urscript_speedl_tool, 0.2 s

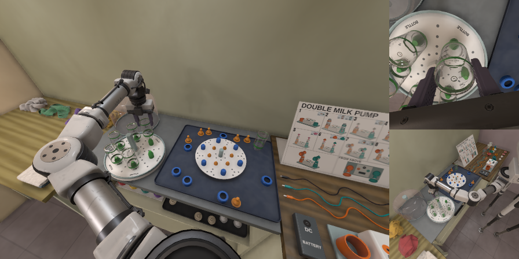R -245 449 555, 0 100 0, 100 0 5, 52. Base. Camera 626, 0 66 75, 100 0 0

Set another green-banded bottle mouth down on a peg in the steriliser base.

speedl(in_tool([0.005, 0.000, 0.069, 0.00, 0.00, 0.00]), a=5)
rq_move(149)
set_base([0.000, 0.000, 0.00])
